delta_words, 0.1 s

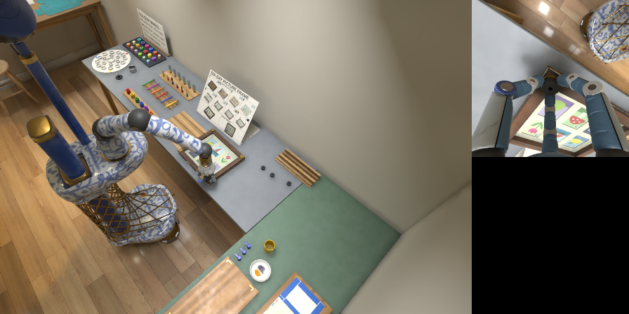R -148 1310 813, -1 100 0, -69 -1 72, 24, tips 0 -20 147, 17 10 147, -18 10 148. Base. Camera 2186, 0 81 59, 100 0 0

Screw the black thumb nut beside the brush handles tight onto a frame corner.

R down 1 cw 1 close 17t500508496i490494495m512494494 B500500500
